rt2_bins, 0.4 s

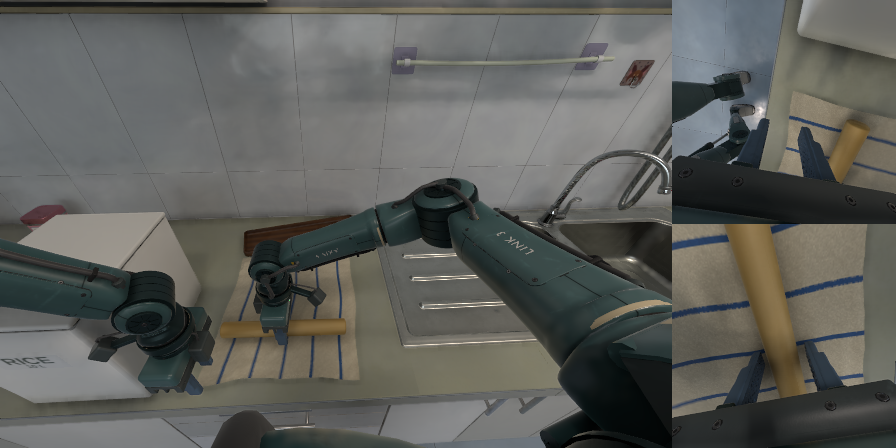R 440 -8 23, -1 0 -100, -96 27 1, 50. L 365 145 74, -1 0 -100, 96 -28 -1, 36. Base. Camera 112 -26 556, 75 -24 -61, -30 -95 0

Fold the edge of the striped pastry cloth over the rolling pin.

0 128 127 142 128 128 128 139 129 126 126 128 128 128 171 128 128 128
